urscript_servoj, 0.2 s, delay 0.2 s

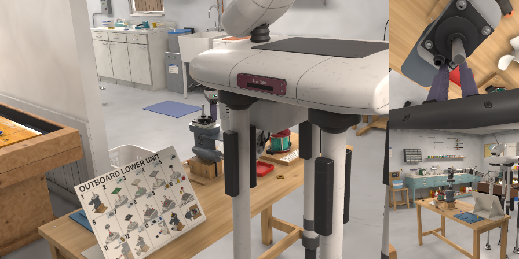R joints 76 105 -89 83 -75 93 -51, 717 -315 280, 0 0 -100, 85 -52 0, 17. Torso joints 660. Base. Camera -610 892 858, 73 -60 -33, -65 -75 -7
servoj([1.3317, 1.8371, -1.5487, 1.4544, -1.3082, 1.6208, -0.8872])
rq_move(215)
set_torso([0.660])
set_base([0.000, 0.000, 0.0000])

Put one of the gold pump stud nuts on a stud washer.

servoj([1.3125, 1.9344, -1.4798, 1.4151, -1.2234, 1.7078, -0.7929])
